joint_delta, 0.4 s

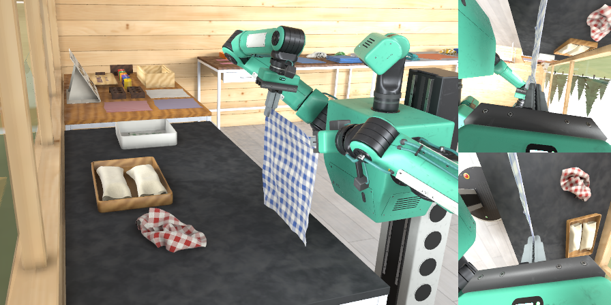R joints 130 33 -81 120 -55 104 1, 368 -106 318, 17 -11 -98, 99 1 17, 2. L joints 95 82 -66 133 153 -49 -44, 368 174 318, 4 -95 -30, 100 3 5, 2. Torso joints 493. Base. Camera 905 1086 649, -31 -89 -33, -95 32 2

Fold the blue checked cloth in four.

R501503491503496493496498 L497497498495500492494499 B500500500
